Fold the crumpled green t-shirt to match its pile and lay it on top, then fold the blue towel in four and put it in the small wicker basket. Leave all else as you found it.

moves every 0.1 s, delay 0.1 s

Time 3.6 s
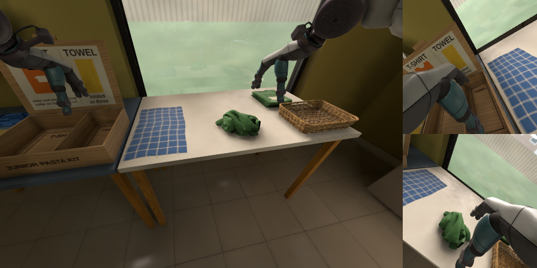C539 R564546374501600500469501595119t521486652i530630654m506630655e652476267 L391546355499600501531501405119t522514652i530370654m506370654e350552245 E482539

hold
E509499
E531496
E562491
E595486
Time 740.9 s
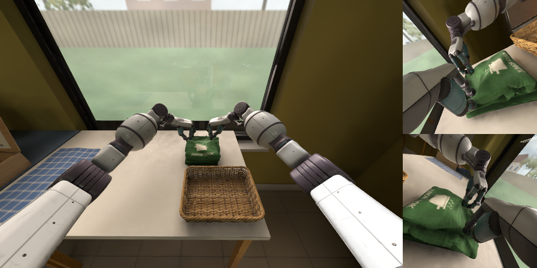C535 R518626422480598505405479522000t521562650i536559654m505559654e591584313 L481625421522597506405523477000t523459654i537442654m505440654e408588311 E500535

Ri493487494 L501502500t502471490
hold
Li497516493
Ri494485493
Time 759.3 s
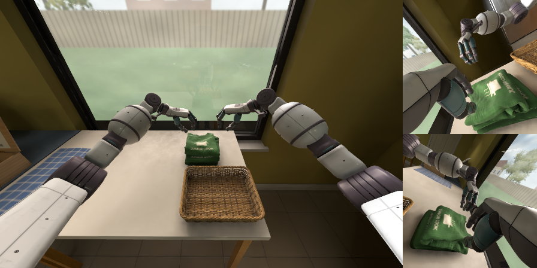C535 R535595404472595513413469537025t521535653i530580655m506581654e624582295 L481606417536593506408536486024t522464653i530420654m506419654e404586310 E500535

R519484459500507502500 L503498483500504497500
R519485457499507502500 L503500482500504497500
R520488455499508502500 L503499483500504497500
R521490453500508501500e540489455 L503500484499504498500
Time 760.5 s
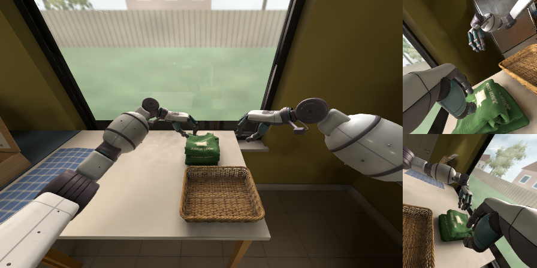C535 R550586371472594520423466554025t521535653i530580655m506581654e653576262 L484605404542591503409542494024t522464653i530420654m506419654e400593304 E500535

hold
R500500500 L500500500
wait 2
Lt505498501i500495501m500499501
Lt534482497i502472501m500483505
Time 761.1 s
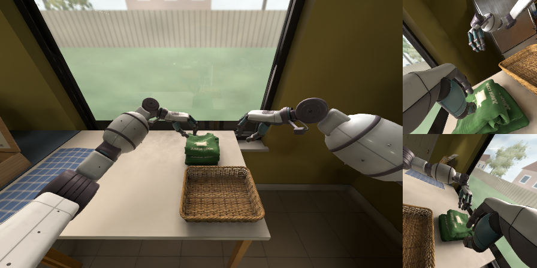C535 R550586371472594520423466554025t521535653i530580655m506581654e653576263 L484605404542591503409542494024t522464653i530420654m506419654e400593304 E500535

Lt557461482i504438491m499453505
Lt558440462i506424476m500417489
Lt528431448i506437470m501417473
Lt496442454i504463474m501445473
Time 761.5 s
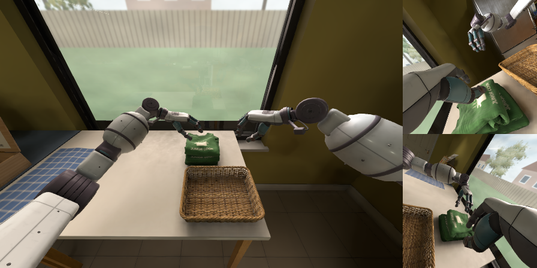C535 R550586371472594520423466554025t521535653i530580655m506581654e653576263 L484605404542591503409542494046t586419629i534350642m505355656e400593304 E500535

Lt485466473m501478484
Lt486487492i501492492m500489490
Lt493496498m500492492
L503505499
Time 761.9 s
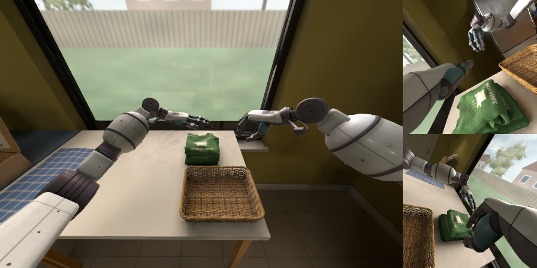C535 R550586371472594520423466554025t521535653i530580655m506581654e653576263 L484605404542591503409542494034t576374593i538324621m506315631e400593304 E500535

L508513496i500500499m500497497
L513523494500501500500e502510496
L517530493
L518535492500501501500
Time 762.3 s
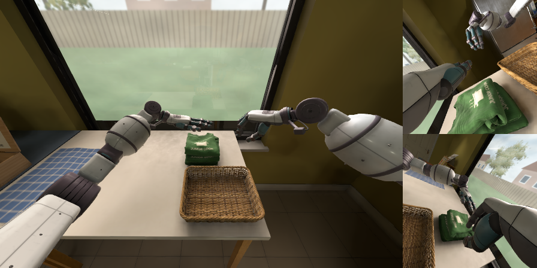C535 R550586371472594520423466554025t521535653i530580655m506581654e653576263 L487610402542591502409542495035t573372592i538323620m506310626e400595303 E500535

L517534492500502501500
L513531493
L508530495500501500500
R500500500 L504528497500501501500
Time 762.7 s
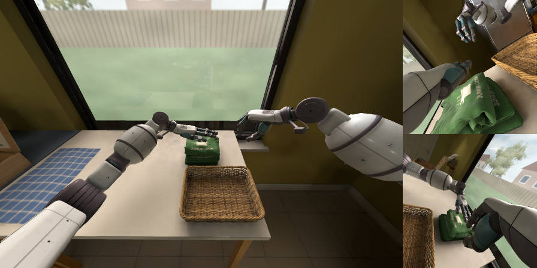C535 R550586371472594520423466554025t521535653i530580655m506581654e653575263 L494626399541591501409541497035t573372592i538323619m506310626e405603300 E500535

L503526498
L502523499e503505497
L501521499500500501500
L500518499
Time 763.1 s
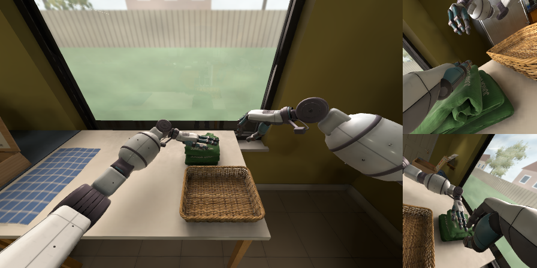C535 R550586371472594520423466554025t521535653i530580655m506581654e653575263 L496637398540592501408540498035t573372592i538323619m506310626e407606299 E500535

R500500500 L501516498
L500513498
L500510497
L500509496t499499500
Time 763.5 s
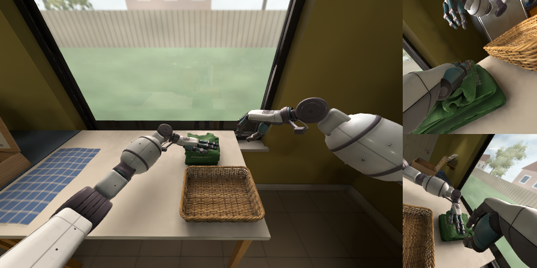C535 R550586371472594520423466554025t521535653i530580655m506581654e653575263 L496643398540592501408540498035t573372592i538323619m506310626e408607298 E500535

L500509496
L500508496
L500506497i500501502
L500505498500500501500
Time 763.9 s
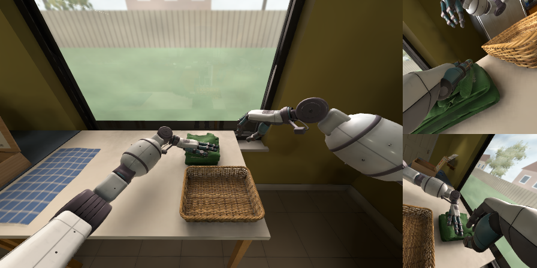C535 R550586371472594520423466554025t521535653i530580655m506581654e653576263 L496645396540592501408540498036t572372592i537322618m506310625e408609297 E500535

Li501502503
Lt501500500i501503504
Lm501502502
hold
Lt501501500i501503504
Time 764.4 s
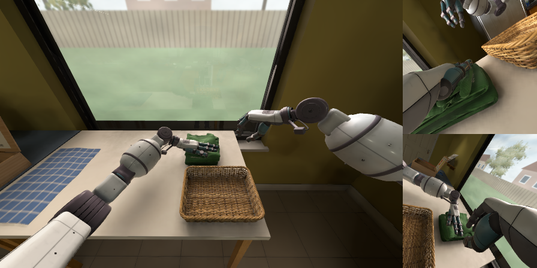C535 R550586371472594520423466554025t521535653i530580655m506581654e653576263 L496645396540592501408540497036t574372591i537322618m506310625e407609297 E500535

Lt500500501m501502502
L500504499t499500500i502503503
L500500499i501504503
L500494500i502503502
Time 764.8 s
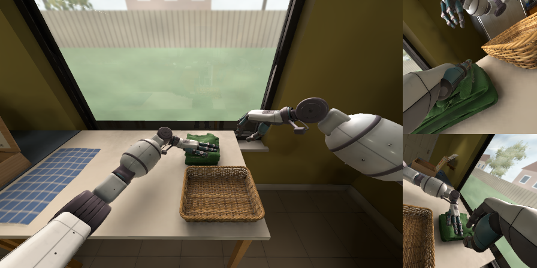C535 R550586371472594520423466554025t521535653i530580655m506581654e653576263 L496645396540592501409540497034t572372591i537324621m506311626e407609297 E500535

L500488500501500501500i502503502
L500482500i501503501m500499500
L499478501500500500500i501497494m500499499e493491504
L500477501i500495493
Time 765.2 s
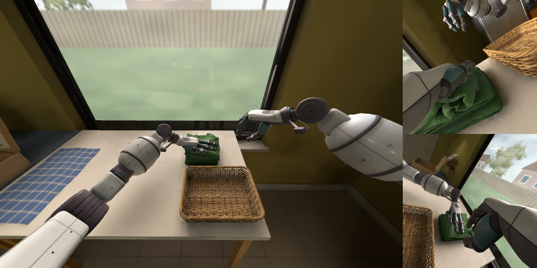C535 R550586371472594520423466554025t521535653i530580655m506581654e653575263 L496638395540592501408540497032t572372591i538328625m507311626e405607297 E500535

L500480502i499495494
L500480506500499499500i499498499
L498480515500497500500i499499500
L497481525500497501500
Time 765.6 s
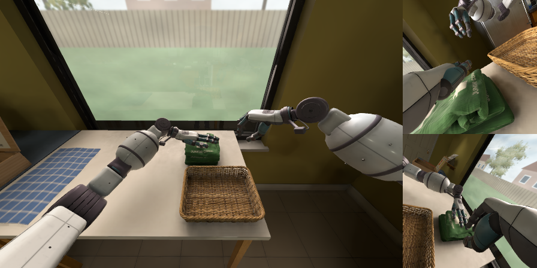C535 R550586371472594520423466554025t521535653i530580655m506581654e653575263 L496630397540591502409540496035t572372591i538323619m507311626e404604299 E500535

L498483532500497501500
L499489534500496501500
L499498534500496501500
L499506533501497501500
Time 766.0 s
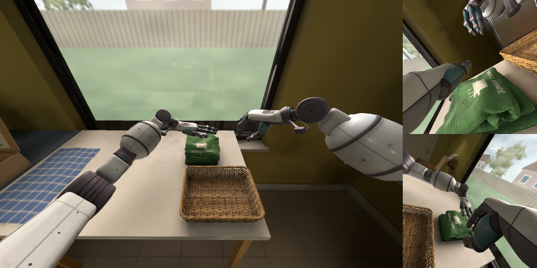C535 R550586371472594520423466554025t521535653i530580655m506581654e653575263 L495624411539592503409539491035t572372591i537322619m507311626e411597306 E500535

L500514531501498502500
L501519528501498502500
L501519519501498502500
L500518509
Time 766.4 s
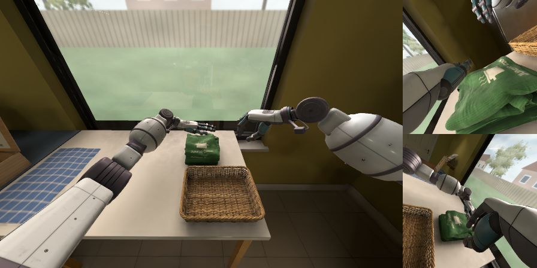C535 R550586371472594520423466554025t521535653i530580655m506581654e653575263 L495631424538592504408538488035t572372591i537322619m507311626e425588315 E500535

L499516504e506497502
L500515502500499501500
L500514502
L501517501500500501500
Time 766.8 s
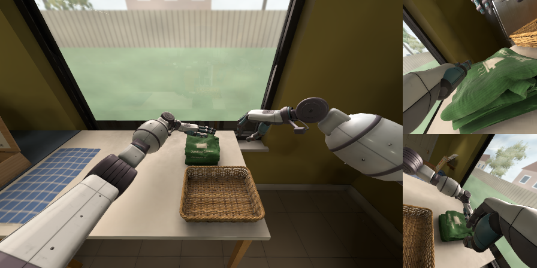C535 R550586371472594520423466554025t521535653i530580655m506581654e653576263 L495638426537593505408537488035t572372591i537322619m507311626e429588316 E500535

L500516501
L500514501500500501500
L500511500
L500508500
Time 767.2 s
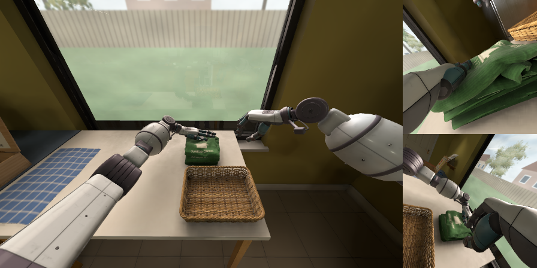C535 R550586371472594520423466554025t521535653i530580655m506581654e653575263 L495643426536593504408536488035t572372591i537322619m507311626e432588317 E500535

hold
hold
L500502500i500501501m499500500
Li500502501
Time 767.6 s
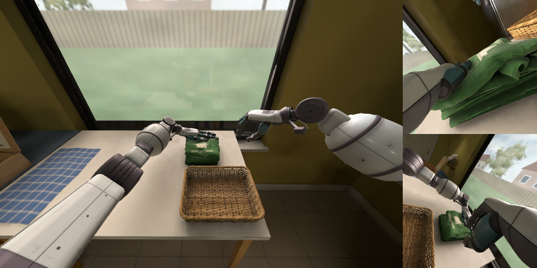C535 R550586371472594520423466554025t521535653i530580655m506581654e653576263 L495644426536593505408536488036t572372591i538322618m507310625e433588317 E500535

Lt500500501
Li500502502
Lm500500501
L499498501
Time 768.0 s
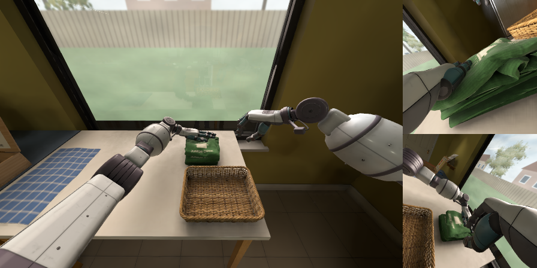C535 R550586371472594520423466554025t521535653i530580655m506581654e653576263 L495645426536593505408536488036t573372592i538322618m506310625e433588317 E500535

L499494501t501500500
L500487500m500501501
L500482500500500499500t499500500m500500499
L500478500t498499500i500499500m500500499
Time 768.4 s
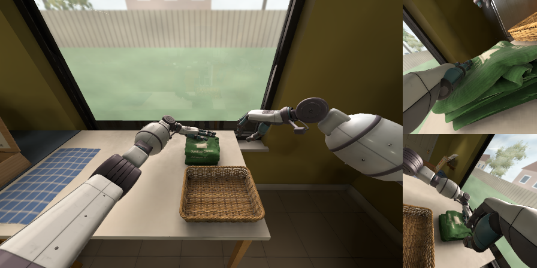C535 R550586371472594520423466554025t521535653i530580655m506581654e653575263 L494641426536593505408536488035t574373592i538324620m506311626e431588316 E500535

L500476500
L499474499
L498472497500499501500t500500499e480497497
L495470492500498502500t501500500
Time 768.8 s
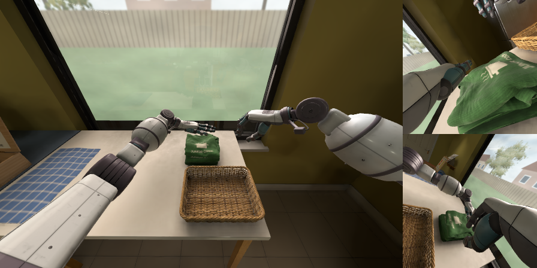C535 R550586371472594520423466554025t521535653i530580655m506581654e653575262 L494628426536593505408536487035t573372592i538322620m506310625e424587316 E500535

L491467488500498502500t499500500
L488464484499498502500
L486462480499498502500t499500500
L484460477499498502500
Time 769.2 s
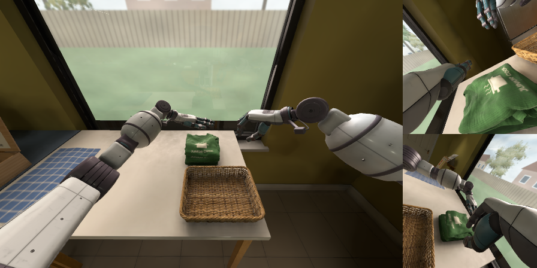C535 R550586371472594520423466554025t521535653i530580655m506581654e653575263 L490615420532595506407533484035t572372592i538323620m506310625e414587313 E500535

L482460476499498502500e464493489
L484465479e470491491
L488474483499499501500
L494486491
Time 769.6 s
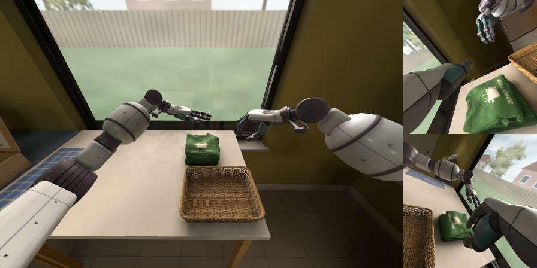C535 R550586371472594520423466554025t521535653i530580655m506581654e653576263 L483599410529595507406530481035t572372592i538323620m506310625e399585308 E500535

hold
hold
hold
L499499500
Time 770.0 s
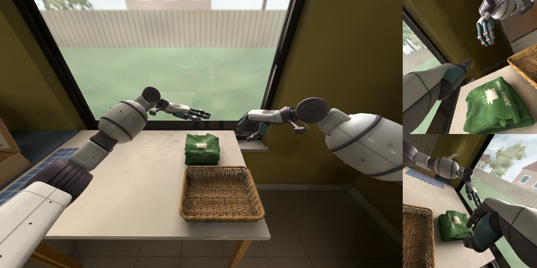C535 R550586371472594520423466554025t521535653i530580655m506581654e653575262 L482597409529596506406529481035t572372592i538323620m506310625e396584307 E500535

hold
hold
L499500500
hold
hold
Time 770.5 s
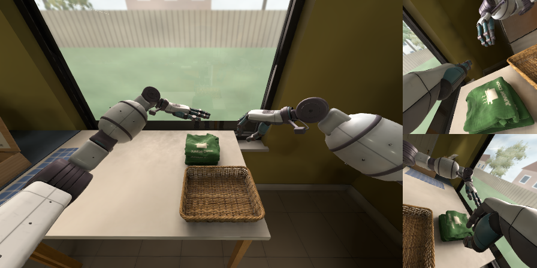C535 R550586371472594520423466554025t521535653i530580655m506581654e653575263 L482597409529596506406529481035t572372592i538323620m506310625e396583307 E500535

hold
Lt503501501i500500499m500500501
Lt521519512i498509510m500507508
Lt527553534i495526523m500520518
Lt505588553i494538527m500539524
